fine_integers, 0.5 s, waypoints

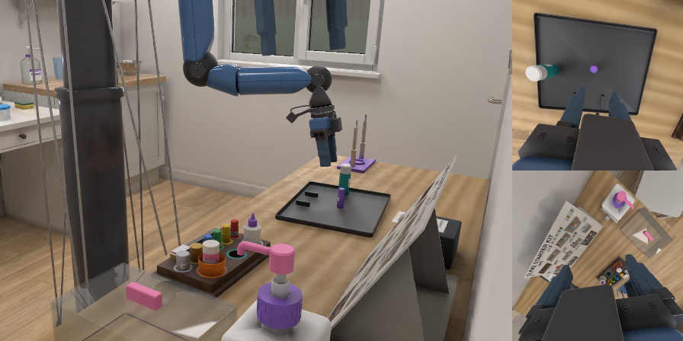R 731 -84 483, 15 3 -99, -36 -93 -8, 94. L 377 450 142, 21 7 -98, 34 -94 1, 44. Base. Camera 1193 -606 517, -69 66 -30, 68 73 4
73141,-8404,48344,-30204,5711,-2181,9400,37697,45048,14185,-30465,-5298,-3416,4374,0,0,0

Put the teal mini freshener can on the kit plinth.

73150,-8378,48345,-30210,5712,-2180,9400,34900,57574,12917,-30386,-5309,-3359,4374,8,14,2
